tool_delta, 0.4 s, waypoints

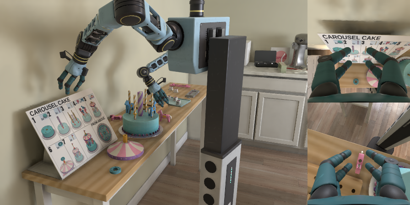R 63 502 1646, 58 82 -5, -8 0 -100, 32, tips 19 -24 131, 19 24 131, -19 24 131, -19 -24 131. L -356 289 1162, -45 87 20, 39 -1 92, 34, tips 19 25 131, 19 -25 131, -19 -25 131, -19 25 131. Base. Camera 1483, 0 29 96, 100 0 0

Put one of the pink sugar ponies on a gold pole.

R494504519485500522501i500501500m500500500r500500500 L500500500i500500500m500500500r500500500 B500500500
